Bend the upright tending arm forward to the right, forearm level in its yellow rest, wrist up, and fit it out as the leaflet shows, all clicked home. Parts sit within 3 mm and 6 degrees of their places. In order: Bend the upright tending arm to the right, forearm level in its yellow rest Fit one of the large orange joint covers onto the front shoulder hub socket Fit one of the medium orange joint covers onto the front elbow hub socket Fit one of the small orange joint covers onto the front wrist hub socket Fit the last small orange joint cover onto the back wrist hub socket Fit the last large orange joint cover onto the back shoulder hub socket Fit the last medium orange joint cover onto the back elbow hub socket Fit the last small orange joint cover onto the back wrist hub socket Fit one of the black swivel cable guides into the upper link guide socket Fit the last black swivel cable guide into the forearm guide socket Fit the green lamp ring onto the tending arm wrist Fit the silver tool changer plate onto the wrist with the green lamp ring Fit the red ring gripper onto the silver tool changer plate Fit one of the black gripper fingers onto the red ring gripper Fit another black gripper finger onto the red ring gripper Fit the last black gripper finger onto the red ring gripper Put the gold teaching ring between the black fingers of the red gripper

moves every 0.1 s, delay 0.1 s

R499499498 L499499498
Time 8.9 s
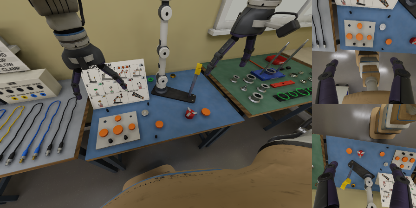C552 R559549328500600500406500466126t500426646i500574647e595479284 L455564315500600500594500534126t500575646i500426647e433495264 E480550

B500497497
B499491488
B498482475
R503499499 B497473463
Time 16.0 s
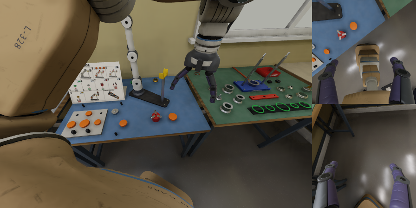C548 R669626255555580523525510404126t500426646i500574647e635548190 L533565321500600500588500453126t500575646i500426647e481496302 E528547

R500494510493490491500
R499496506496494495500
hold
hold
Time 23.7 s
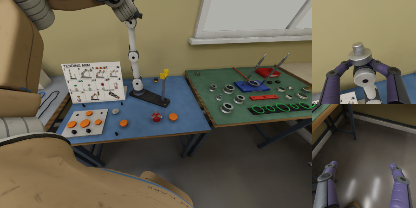C548 R670624259561576524538498407126t500426646i500574647e637548193 L471521426492519598597526503028t500518645i500472647e432503324 E528547

L525503501500501500500i500540482
L523504501500501497500
L517503500i500539483
hold
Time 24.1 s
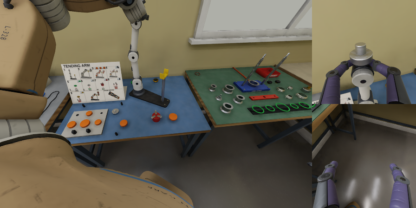C548 R670624259561576524538498407126t500426646i500574647e636548193 L478523426492519598597525503028t500517645i500472647e439504325 E528547

hold
hold
L516505500500501496500
L528511502501501493500
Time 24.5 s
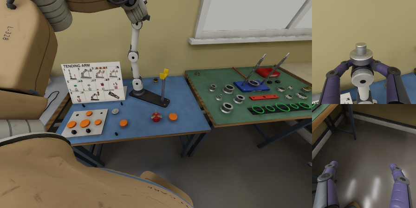C548 R670624259561576524538498407126t500426646i500574647e637548193 L480523427492519598597524503028t500517645i500472647e441504326 E528547

L539519503501502492500
L542522503500502491500
L543524503499501489500t500482491
L541521503500501489500
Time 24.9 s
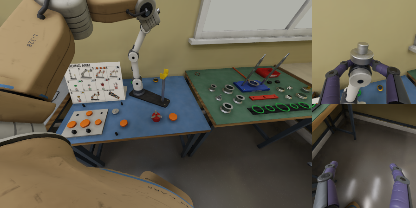C548 R670624260561576524538498407126t500426646i500574647e636548193 L494530429494518598599517503028t500516644i500471647e454510328 E528547

L540517502500502490500
L540514498500504490500t500484492
L542513492500507490500
L544517484500511491500
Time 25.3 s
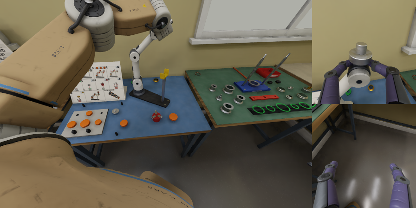C549 R670624259561576524538498407126t500426646i500574647e637548192 L507538429497518598600510501028t500513643i500468647e465517327 E528547

L540520475500515492500
L533520466499517492500
L527521460498519492500
L523523458498520493500
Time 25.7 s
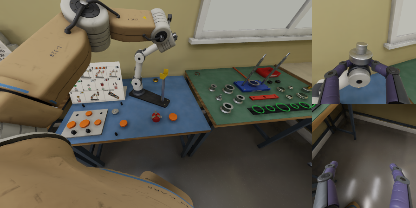C548 R670624259561576524538498407126t500426646i500574647e636548192 L519547417519517597598505480028t500513644i500468647e455516329 E528547

L518524457498519493500
L514527455496519493500e469504506
L509528455495518494500e464514508
L506528457496517494500e468517507
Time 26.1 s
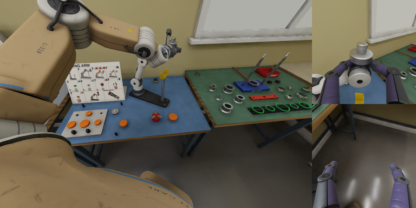C548 R670624259561576524538498407126t500426646i500574647e636548193 L524557400543516589590501457028t500515644i500470647e442517331 E528547

L507530463496513493500e480520506
L510533471495510493500e492525507
L513534481495506494500i500540484
L513533487495503495500
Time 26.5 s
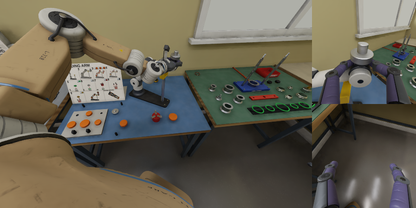C548 R670625259561576524538498407126t500426646i500574647e636548193 L528569389554515582584495446028t500516644i500471647e438525334 E528547

L511530491495502495500
L507525493496501495500
L504521494496501496500
L502516496496501496500i500537485
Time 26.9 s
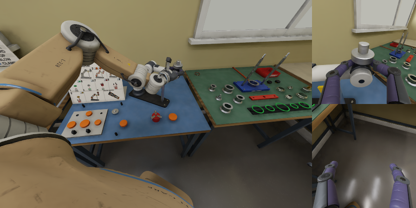C548 R669625259561576524538498407126t500426646i500574647e636548193 L532579386556516582583490445028t500518645i500473647e444530335 E528547

L499507498
L496500499
hold
L497498500
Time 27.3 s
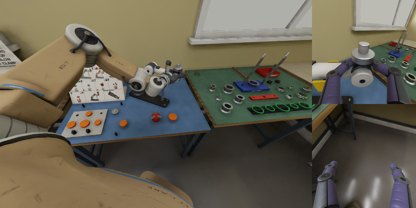C548 R669625259561576524538498407126t500426646i500574647e636548192 L532581386556516581583488445028t500519645i500474647e444531335 E528547

Lt500479491i500534486
hold
Lt500484494i500526491
Lt500494498i500509498
Lt500501500i500499500
Lt500503500i500497500
Lt500504500i500495500
Lt500520500i500483499
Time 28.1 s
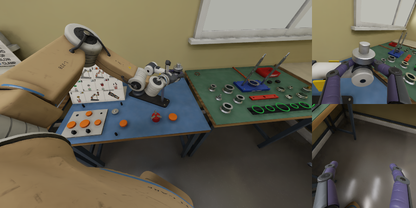C548 R669625259561576524538498407126t500426646i500574647e636548192 L531581386557516581582487445033t500522645i500472647e443531334 E528547

Lt500529500i500476499
Lt500530499i500475498
Lt500513499i500490499
Lt500499500i500501500
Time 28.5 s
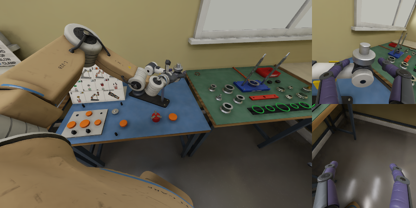C548 R669625259561576524538498407126t500426646i500574647e636548192 L532580386557516581582487445084t500551645i500450646e443531335 E528547

Lt500494501
L498500499t500495501i500505501
hold
Li500504500
